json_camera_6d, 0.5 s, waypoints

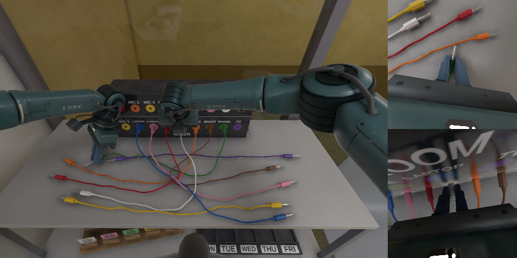R -43 -1 639, 1 34 94, 100 -1 -1, 13. L -309 93 590, -38 86 35, -62 -52 59, 13. Base. Head 0 41. Camera 1282, 0 -75 -66
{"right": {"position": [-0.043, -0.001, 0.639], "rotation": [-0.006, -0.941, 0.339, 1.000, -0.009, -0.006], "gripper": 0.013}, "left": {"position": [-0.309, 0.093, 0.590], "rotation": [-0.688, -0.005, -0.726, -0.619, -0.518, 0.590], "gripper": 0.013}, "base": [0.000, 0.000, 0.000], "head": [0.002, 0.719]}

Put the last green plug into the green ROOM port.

{"right": {"position": [-0.042, -0.001, 0.639], "rotation": [-0.006, -0.941, 0.338, 1.000, -0.009, -0.006], "gripper": 0.000}, "left": {"position": [-0.309, 0.104, 0.589], "rotation": [-0.683, -0.001, -0.730, -0.626, -0.515, 0.586], "gripper": 0.028}, "base": [0.000, 0.000, 0.000], "head": [0.001, 0.719]}
